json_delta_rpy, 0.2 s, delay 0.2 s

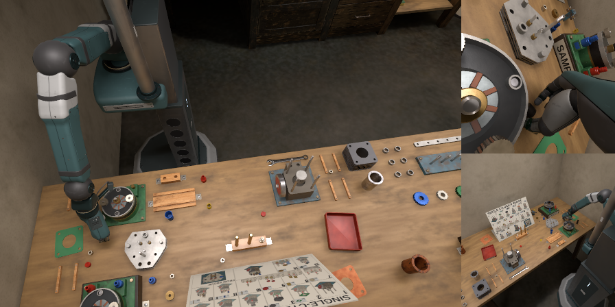R 141 602 27, 33 -13 -93, -35 90 -25, 18, tips 15 24 124, 15 70 125, 6 43 75. Base. Camera -296 890 1014, -4 -49 -87, -100 9 -1

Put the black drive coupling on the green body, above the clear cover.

{"arm": {"position": {"x": -0.3, "y": 0.6, "z": 0.2}, "grip": 0.18}}
